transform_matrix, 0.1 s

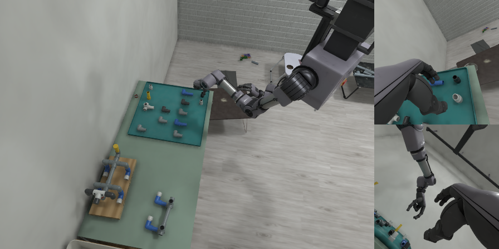R 411 -4 138, 75 62 -23, 8 26 96, 73, tips 15 3 125, 25 91 126, 5 91 126, -11 40 66, -27 38 59. L 591 195 149, 0 0 -100, -92 39 0, 55, tips 15 -12 124, 24 -82 125, 5 -82 125, -11 -40 66, -27 -38 59. Base. Camera -165 1114 1428, 40 -42 -82, -69 -72 3
right matrix: -0.653 0.084 0.753 0.411 0.744 0.255 0.617 -0.004 -0.140 0.963 -0.229 0.138; gripper: 0.073; thumb: 0.015 0.003 0.125; index: 0.025 0.091 0.126; middle: 0.005 0.091 0.126; ring: -0.011 0.040 0.066; little: -0.027 0.038 0.059
left matrix: -0.393 -0.919 0.004 0.591 -0.919 0.393 0.003 0.195 -0.004 -0.003 -1.000 0.149; gripper: 0.055; thumb: 0.015 -0.012 0.124; index: 0.024 -0.082 0.125; middle: 0.005 -0.082 0.125; ring: -0.011 -0.040 0.066; little: -0.027 -0.038 0.059
base: 0.000 0.000 0.000

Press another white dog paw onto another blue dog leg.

right index: 0.024 0.091 0.126
left matrix: -0.393 -0.919 0.004 0.591 -0.919 0.393 0.003 0.196 -0.005 -0.003 -1.000 0.149; gripper: 0.056; thumb: 0.015 -0.012 0.125; index: 0.024 -0.083 0.125; middle: 0.005 -0.081 0.125
base: 0.000 0.000 -0.001
